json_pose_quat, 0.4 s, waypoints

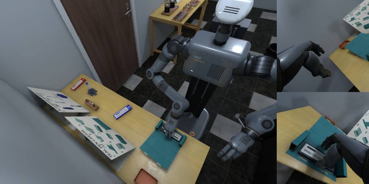R 443 -30 44, 3 4 -100, 100 -6 3, 51, tips 17 11 124, 26 79 125, 6 79 125, -13 42 57. L 454 258 223, 45 -13 -88, -85 25 -47, 68, tips 17 -5 124, 27 -90 125, 6 -90 125, -13 -40 65. Base. Camera 791 51 1021, -43 -40 -81, -57 82 -10
{"right": {"position": [0.443, -0.030, 0.044], "rotation": [0.004, -0.728, -0.686, -0.028], "gripper": 0.051, "thumb": [0.017, 0.011, 0.124], "index": [0.026, 0.079, 0.125], "middle": [0.006, 0.079, 0.125], "ring": [-0.013, 0.042, 0.057]}, "left": {"position": [0.454, 0.258, 0.223], "rotation": [0.144, -0.582, 0.777, -0.194], "gripper": 0.068, "thumb": [0.017, -0.005, 0.124], "index": [0.027, -0.090, 0.125], "middle": [0.006, -0.090, 0.125], "ring": [-0.013, -0.040, 0.065]}, "base": [0.000, 0.000, 0.000]}

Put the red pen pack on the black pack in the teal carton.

{"right": {"position": [0.431, -0.060, 0.105], "rotation": [-0.039, -0.678, -0.729, -0.087], "gripper": 0.064, "thumb": [0.017, 0.006, 0.124], "index": [0.027, 0.087, 0.125], "middle": [0.006, 0.087, 0.125], "ring": [-0.013, 0.040, 0.065]}, "left": {"position": [0.427, 0.328, 0.233], "rotation": [0.153, -0.628, 0.741, -0.181], "gripper": 0.073, "thumb": [0.017, -0.003, 0.124], "index": [0.028, -0.091, 0.125], "middle": [0.006, -0.092, 0.125], "ring": [-0.013, -0.040, 0.067]}}
